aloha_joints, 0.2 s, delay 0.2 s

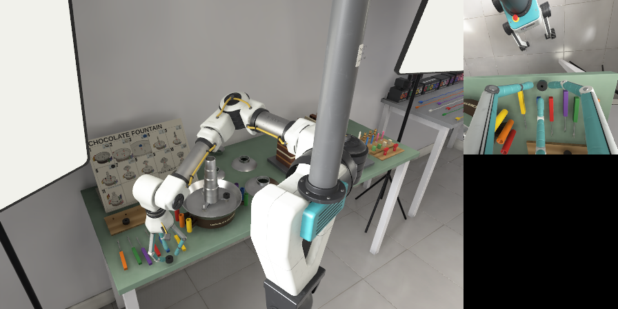R joints 93 11 -115 112 82 -74 61, 446 53 43, 2 -12 -99, 76 65 -6, 37, tips 0 -25 199, 22 13 199, -22 12 200. Torso joints 388. Base. Camera -228 484 907, 57 -63 -52, -74 -67 1
[1.629, 0.197, -2.005, 1.962, 1.439, -1.289, 1.073, 0.21, 0.000, -0.025, 0.199, 0.022, 0.013, 0.199, -0.022, 0.012, 0.200, 0.388, 0.000, 0.000, 0.000]

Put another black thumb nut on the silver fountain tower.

[1.613, 0.187, -2.015, 1.944, 1.428, -1.284, 1.071, 0.22, 0.000, -0.026, 0.200, 0.022, 0.012, 0.200, -0.022, 0.012, 0.200, 0.388, 0.000, 0.000, 0.000]
